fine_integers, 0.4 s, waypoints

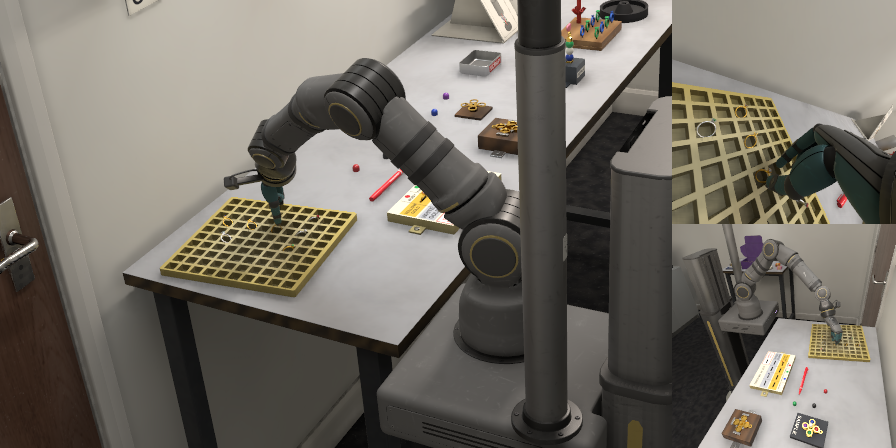R 561 -175 890, 0 0 -100, 58 -82 0, 6, tips 12 26 105, 13 53 106, 5 37 62. Base. Camera -466 1201 1844, 48 -72 -50, -86 -49 -11
56099,-17479,89033,-29936,-9476,-17,636,1245,2584,10475,1269,5284,10577,544,3677,6204,0,0,0

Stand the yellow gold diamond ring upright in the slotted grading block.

56351,-17321,87922,-29929,-9514,-32,706,1259,2565,10476,1253,5317,10578,534,3654,6131,-4,-1,2
